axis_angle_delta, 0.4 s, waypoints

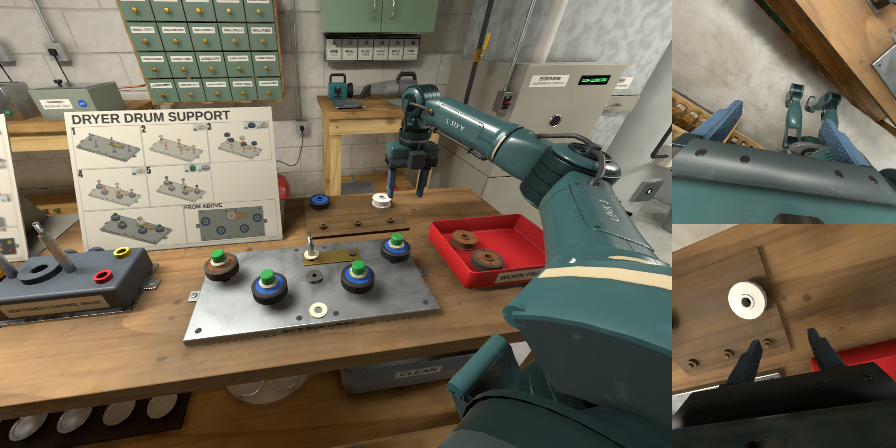R 472 -545 75, -1 1 -100, -52 -85 -1, 64. L 309 271 302, 0 1 -100, 0 -100 -1, 110. Base. Head -37 34. Camera 100 -53 384, 66 -49 -56, -60 -80 0

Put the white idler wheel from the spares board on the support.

right position: 7.0 0.8 -0.8; rotation: -0.28 -0.09 -0.95 1.9
left position: 0.0 0.0 0.0; rotation: -0.33 0.94 -0.07 0.1
base: 0.0 0.0 0.0
head: 0.1 0.0
